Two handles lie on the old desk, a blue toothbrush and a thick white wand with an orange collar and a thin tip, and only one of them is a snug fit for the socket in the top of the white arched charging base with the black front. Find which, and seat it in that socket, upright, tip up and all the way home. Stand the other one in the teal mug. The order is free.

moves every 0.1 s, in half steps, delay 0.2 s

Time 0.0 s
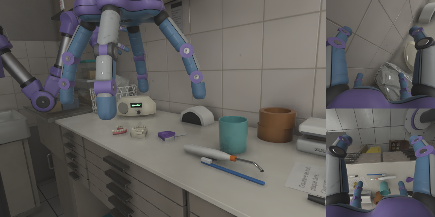C512 R490511341500600500509500600195t500390679i609500679m500609679r391500679 L450482542579554529535500406195t500610679i610500679m500390679r390500679

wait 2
R503504503504498499500
R509508506511498499500
R514514512515496498500
R519518515522494495500
R524522518527494492500
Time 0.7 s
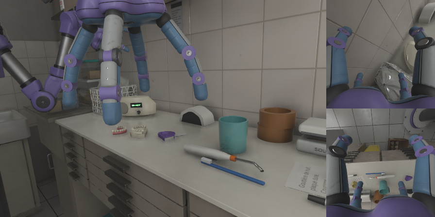C512 R492513342501600505507495600195t500390679i609500679m500609679r391500679 L450482542579554529535500406195t500610679i610500679m500390679r390500679

R530526520532494489500
R533526523534494486500
R540526520537494483500
R543526517538496481500
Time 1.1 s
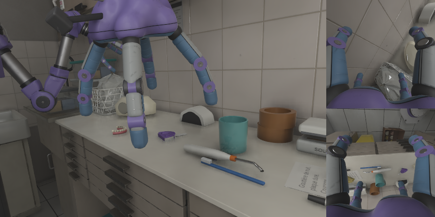C512 R497517347506597525502475597195t500390679i609500679m500609679r391500679 L450482542579554529535500406195t500610679i610500679m500390679r390500679

R546524516536500480500
R547524512536502478500
R546524507533504477500
R545524503531506477500
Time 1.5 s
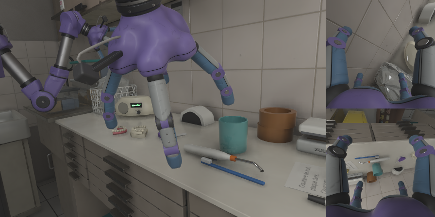C512 R506522351517585550494450587195t500390679i609500679m500609679r391500679 L450482542579554529535500406195t500610679i610500679m500390679r390500679

R542522498526508480500
R536520495521510481500
R533518494517510484500
R524514494513508489500
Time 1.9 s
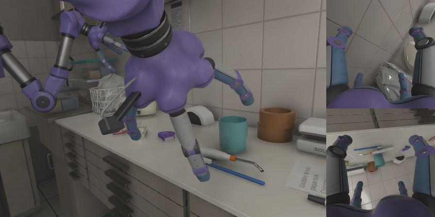C512 R515526352531569565489435575195t500390679i609500679m500609679r391500679 L450482542579554529535500406195t500610679i610500679m500390679r390500679

R517510496508506492500
R509506496503504495500
hold
R502502500
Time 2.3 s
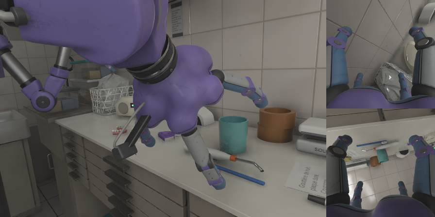C512 R520529351539561569487430570195t500390679i609500679m500609679r391500679 L450482542579554529535500406195t500610679i610500679m500390679r390500679

hold
hold
R503498503501500496500t500507500i493500500m500493500r507500500
R507498506504500491500t500512500i488500500m500488500r512500500
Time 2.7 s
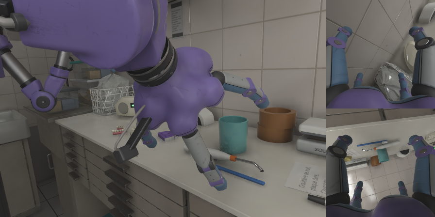C512 R520529351540561569487429570195t500390679i609500679m500609679r391500679 L450482542579554529535500406195t500610679i610500679m500390679r390500679

R514496512506500485500t500511500i489500500m500489500r511500500
R520492518508500477500t500508500i489500500m500489500r511500500
R529488524508502467500t500506500i489500500m500489500r511500500
R533488525508504461500t500505500i489500500m500489500r511500500
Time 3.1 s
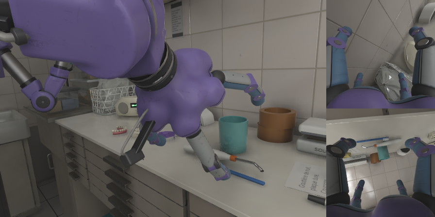C512 R523528353544555571481429568176t500402679i598500679m500598679r402500679 L450482542579554529535500406195t500610679i610500679m500390679r390500679

R533484525507506456500t500506500i489500500m500489500r511500500
R533482525505510456500t500507500i489500500m500489500r511500500
R529484524502512459500t500508500i489500500m500489500r511500500
R526484521500514461500t500508500i489500500m500489500r511500500
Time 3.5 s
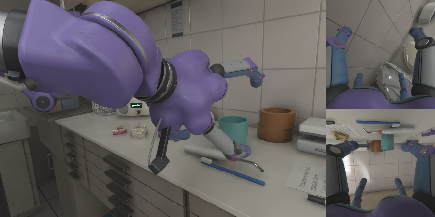C512 R530524358560536572462434565156t500409679i585500679m500585679r415500679 L450482542579554529535500406195t500610679i610500679m500390679r390500679

R520484519495516464500t500509500i489500500m500489500r511500500
R516484518492518467500t500509500i489500500m500489500r511500500
R515486516489518470500t500509500i488500500m500488500r512500500
R513488514487520476500t500509500i488500500m500488500r512500500
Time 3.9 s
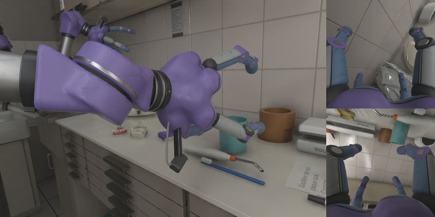C512 R535520362574519564453447571132t500420679i572500679m500572679r428500679 L450482542579554529535500406195t500610679i610500679m500390679r390500679

R509490513485520480500t500509500i488500500m500488500r512500500
R507490512482520483500t500511500i488500500m500488500r512500500
R507494512481518487500t500512500i487500500m500487500r513500500
R505496512480518491500t500512500i487500500m500487500r513500500
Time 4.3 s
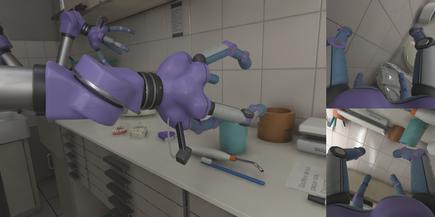C512 R538517365585512552455464582107t500431679i558500679m500558679r442500679 L450482542579554529535500406195t500610679i610500679m500390679r390500679

R502500509476518496500t500513500i487500500m500487500r513500500
R500504508473516501500t500513500i494500500m500494500r506500500
R500508508472514503500t500513499i494500499m500494499r506500499
R498512510469510507500t500509499i498500499m500498499r502500499
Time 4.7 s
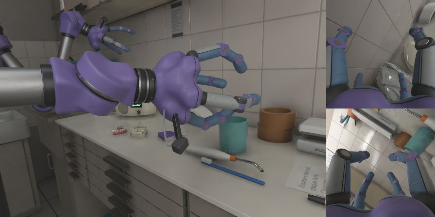C512 R539517366591515538465481592077t500447679i543500679m500543679r457500679 L450482542579554529535500406195t500610679i610500679m500390679r390500679

R495512511468508511500t500505498i488500497m500488497r512500497
R491514510467506514500t500504500i498500500m500498500r502500500
R491516510466500518500t500503501
R491518510466496520500
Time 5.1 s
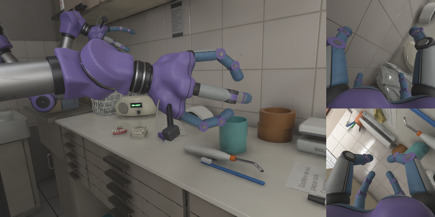C512 R538519368592527527472500596059t500458678i536500678m500536678r464500678 L450482542579554529535500406195t500610679i610500679m500390679r390500679

R491520512466494520500t500503499i495500498m500495498r505500498
R489520512467490523500t500501500i501500500m500501500r499500500
R489518510469486525500
R491516510469484523500
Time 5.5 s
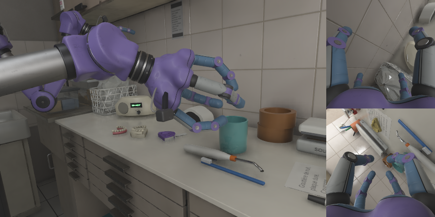C512 R536524370586546520468520592055t500461678i536500678m500536678r464500678 L450482542579554529535500406195t500610679i610500679m500390679r390500679

R493516511469480523500i502500501m500502501r498500501
R495516511471478524500
R498514510473476524500
R499514510473476524500
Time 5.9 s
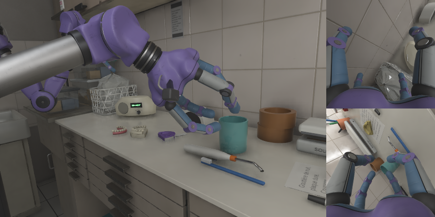C512 R533529372574564519451533581058t500461679i538500679m500538679r462500679 L450482542579554529535500406195t500610679i610500679m500390679r390500679

R502514509473474524500
R504516509475472525500
R506516510477472525500
R508518510477472525500
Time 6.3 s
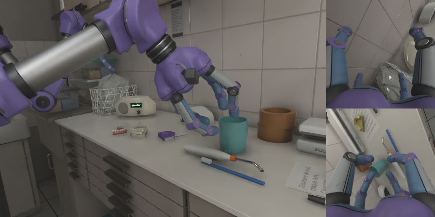C512 R533532374558579518431537562058t500461679i539500679m500539679r461500679 L450482542579554529535500406195t500610679i610500679m500390679r390500679

R511522515477472525500
R510524517477472525500
R509526523477472527500
R506528524477472527500
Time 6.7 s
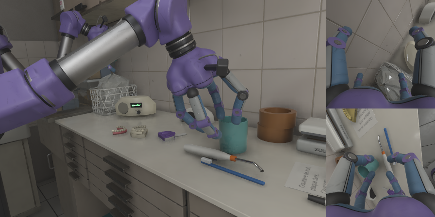C512 R534537377539591515413531539058t500461679i539500679m500539679r461500679 L450482542579554530535500406195t500610679i610500679m500390679r390500679

R503528530477474527500
R498526531477476525500
R495520530480480522500
R494516525483484518500
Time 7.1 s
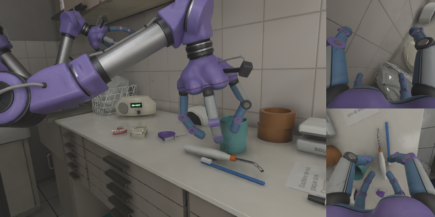C512 R534543382518598505403517516058t500461679i539500679m500539679r461500679 L450482542579554530535500406195t500610679i610500679m500390679r390500679

R496510517486488513500
R497504512492492508500
hold
hold
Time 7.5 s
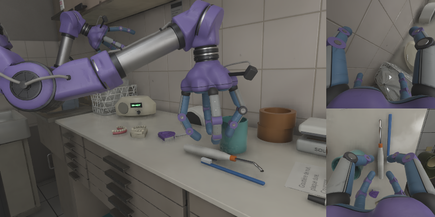C512 R532546386505600496400505503058t500461679i539500679m500539679r461500679 L450482542579554529535500406195t500610679i610500679m500390679r390500679

hold
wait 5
R500510500
R500520498
R500534498
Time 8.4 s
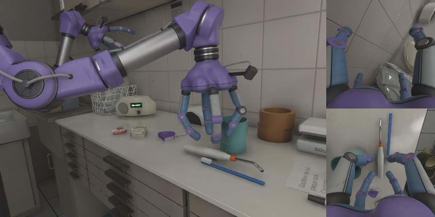C512 R532546387505600495400505502058t500461679i539500679m500539679r461500679 L450482542579554529535500406195t500610679i610500679m500390679r390500679

R500540498
R500538500
R500528500
R500520500
